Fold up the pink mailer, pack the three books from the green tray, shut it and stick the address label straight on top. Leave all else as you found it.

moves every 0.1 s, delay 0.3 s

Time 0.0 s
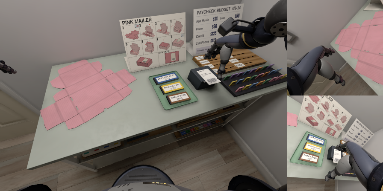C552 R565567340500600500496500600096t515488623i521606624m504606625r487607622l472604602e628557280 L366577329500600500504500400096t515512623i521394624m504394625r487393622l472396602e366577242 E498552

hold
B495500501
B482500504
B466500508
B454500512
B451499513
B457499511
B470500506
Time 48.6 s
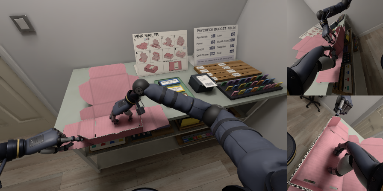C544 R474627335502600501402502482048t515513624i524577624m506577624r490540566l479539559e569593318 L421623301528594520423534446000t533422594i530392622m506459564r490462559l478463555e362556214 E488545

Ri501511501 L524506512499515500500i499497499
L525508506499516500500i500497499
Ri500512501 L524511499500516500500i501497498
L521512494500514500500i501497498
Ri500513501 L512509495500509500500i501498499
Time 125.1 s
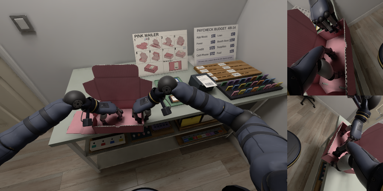C544 R499618330504600500400504496008t515534625i524557626m506558625r490540566l479539560e592591310 L460627334499600500412499452051t515486625i524421625m507420625r490460566l478461559e384588268 E488545

Ri497485494r500500497l501501497 Li500502501e524531493
Rt504532484r500500497 Le527531493
R499501501r500500497l500500498 L495516497496504506500
R498499501500500501500m498484491r500500497l500500498 L496507496497512506500
L496494494497517505500
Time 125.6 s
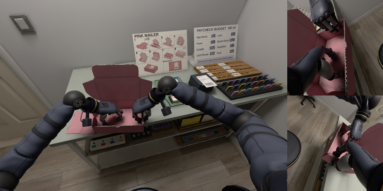C544 R499619330504600500400504496003t515537624i523555625m507555625r490540562l479540556e592591309 L460627334499600500412499452051t515486625i524420625m507419625r490460566l478461559e394604265 E488545

R499499501r500501497l500501498 L497479493498519503500
L496461495500514500500i500501500m500501500
L493450495501506498500i500498500m500502500
Ri497485493r500501499l500501499 L485453491502499494500i500498499
L474466483503494490500i500498499m500502499
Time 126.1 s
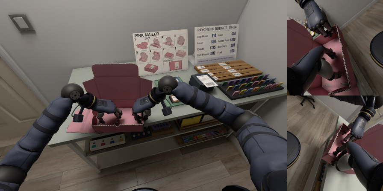C545 R499618330503600500400503495003t514537624i523555625m501555625r490540559l479540553e593591308 L459622331496600499404495472052t515487625i524422626m507417626r490460566l478461559e398604267 E488545

R499500499 L466483475505492487500
R499500499500498500500r499501499 L462496470506491485500e473514438
R500500499500495500500 L461505468506491484500
R500500500500493500500 L462508468506492484500
R500500500500492500500t503532484i498484492r500501499l500500499 L462508468506492484500
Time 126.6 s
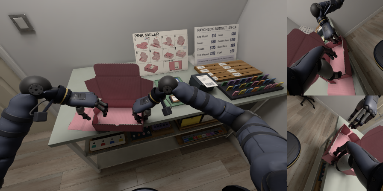C545 R499618330503600500400503495003t514537624i522556625m501555625r490541557l478542552e592591308 L449602324509599505405510470052t515487625i523420625m506420625r490460566l478461559e388599260 E488545

R500501500500491500500 L461508468506491485500e503510427
R500501499500491500500 L463510467506491485500e517516433
R500501500500492500500 L466513467507491485500
R500501500500494500500 L472519465507491485500
R500500500t501531485i499481492 L480526461508490486500
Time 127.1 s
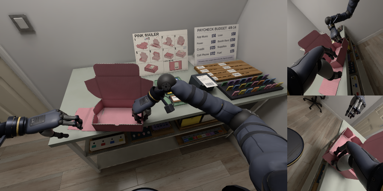C544 R499618330503600500402503481003t515537624i521557625m501553624r490543556l478542551e591591310 L428605306538590523420544458052t515487625i523420625m506420625r490460566l478461559e382606221 E488545

L486531458508489487500
L490534457508489488500
Rt500532484i495484493m504485492 L493527466507491491500
L497515483
hold
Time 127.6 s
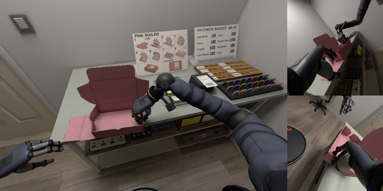C544 R499618330503600500403503474003t516536624i525556625m501553624r490543556l478542551e590590310 L417614289552574542441567455052t515487625i523420625m506420625r490460566l478461559e404617191 E488545

Rm502486492
hold
Rt500532484i497484492m499487493
Rm496490495
R501499498m497489494 L500500500
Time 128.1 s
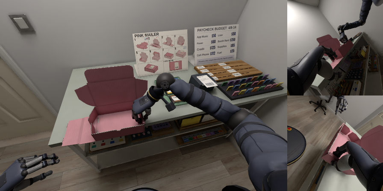C545 R498618330503600500403503474003t515536624i523555625m508554625r490543556l478542551e590590310 L415621280554567551450574455052t515487625i523420625m506420625r490460566l478461559e417619183 E488545

R502499498m500486493
hold
hold
hold
R500500500500502500500
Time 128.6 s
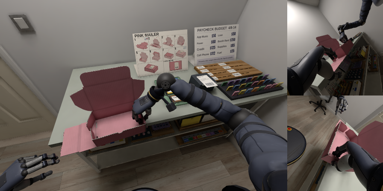C544 R499618329503600501403503474003t513537624i524554624m507556625r490543556l478542551e590590310 L415621280554567550450574455052t515487625i523420625m506420625r490460566l478461559e417619183 E488545

R500500499500504500500
R500500499500505500500t503532484m497486493
R500500500500505499500t502525490i497489496m498489495
R500500500500504499500t501509497i499496498m499496498
R500500500t500499500i500501500m501500500
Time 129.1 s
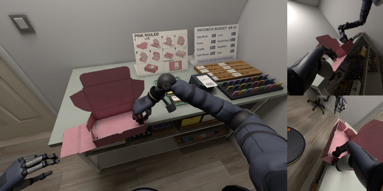C544 R499618329503600501403503477003t513537624i525554624m508556626r490543556l478542551e591590310 L415621280554567550450574455052t515487625i523420625m506420625r490460566l478461559e417619183 E488545

Rt500498500i500503500m500502500
Rt500497500i500504500m500503500
Rt500497499i500504500m500504499
Rt501492500i500509501m499510499r500498504l501499504
Rt501494500m498508500r500499504l500499503
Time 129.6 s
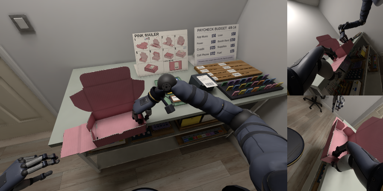C544 R499618329504600500402504483008t513534624i525556624m509558626r490543556l478542551e591590309 L415621280554567550450574455052t515487625i523420625m506420625r490460566l478461559e417619183 E488545

Rt501496501i499506501m498505500r500498507l501498506
Rl500499503
Rt501500500r500500504
Rr500500502l500500502
Rr500500502
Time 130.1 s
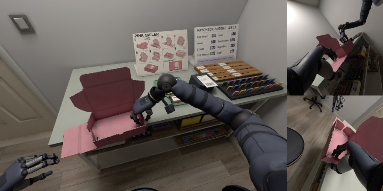C544 R499618329504600500402504483024t514527624i524565625m507567625r490541560l478540554e591590309 L415621280554567550450574455052t515487625i523420625m506420625r490460566l478461559e417619183 E488545

Rr500500502
R500497500t500495500i500505500m500504500l501500502
R499480500t500487500i500514500m500512500r500500501
R495464501500501500500t500487500m500512500
R480466504500505499500
R465480508500509498500
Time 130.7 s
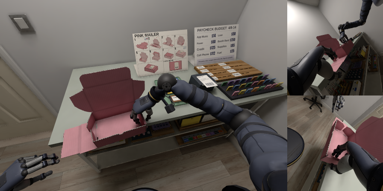C544 R499617329504600500402504483030t515524624i524569625m507570625r490541566l479539559e591590309 L415621280554567550450574455052t515487625i523420625m506420625r490460566l478461559e417619183 E488545

R460497509500510498500 L500500500500500499500
R465510508501509498500
R480524505501506499500
R493535501
R500541500
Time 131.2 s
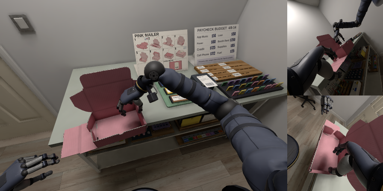C544 R485606332506600500400506495052t515513624i524580625m507580625r490540566l479539560e579585318 L416621280555567550451574455052t515487625i523420625m506420625r490460566l478461559e417619183 E488545

R501540500
R501531500
R500522500
R500517500
R502521500
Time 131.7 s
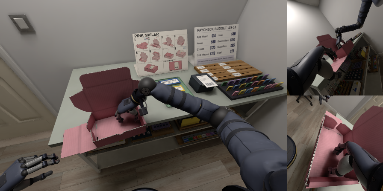C544 R481625333507600500400507498052t515513624i524580625m507580625r490540566l479539560e575593315 L416621280555567550451574455052t515487625i523420625m506420625r490460566l478461559e417619183 E488545

R503521500i500504501m500503501
hold
Ri500507502m500505502
Rm500506502
Ri500508502m500507502 L502501502500499500500
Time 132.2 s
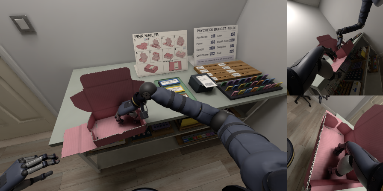C544 R480627334502600501400502498048t515513624i523576624m506577624r490540566l479539560e576596314 L416621281555567551451575455052t515487625i523420625m506420625r490460566l478461559e417619184 E488545

Ri501509502 L519504504499493501500
Ri501510502m500508502 L538508506498486501500
Ri501511503m500509503 L547509506499483501500e554495472
Ri501512503m500509503 L548508507499482501500e544482465
R502518500m500509502 L547509507499482500500e533473463
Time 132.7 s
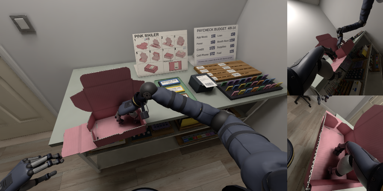C544 R480627334502600501400502498049t515513624i523576624m506577624r490540566l479539560e577596313 L421622281551567554454574451052t515487625i523420625m506420625r490460566l478461559e421619182 E488545

R502516500i501512501m500508502 L544509508499482500500e525473468
R501514500 L537508512499487500500e509483481
R501511500i501513500m500505501 L529508517499492500500e493495495
R500508500m500503501 L520508521500496500500e483506507
R500506500 L513507521e482512513
